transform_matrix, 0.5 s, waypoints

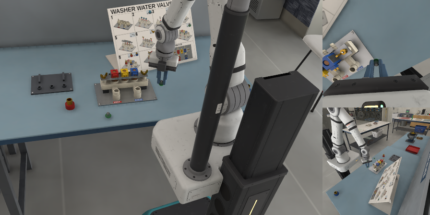R 395 72 83, 0 -1 -100, -57 -82 1, 13. Base. Camera -607 564 893, 68 -34 -65, -38 -92 9
matrix: 0.819 -0.573 0.003 0.395 -0.573 -0.819 -0.009 0.072 0.008 0.006 -1.000 0.083; gripper: 0.013
base: 0.000 0.000 0.000

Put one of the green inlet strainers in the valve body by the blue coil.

matrix: 0.987 -0.164 0.003 0.418 -0.164 -0.987 0.006 0.165 0.002 -0.006 -1.000 0.078; gripper: 0.000
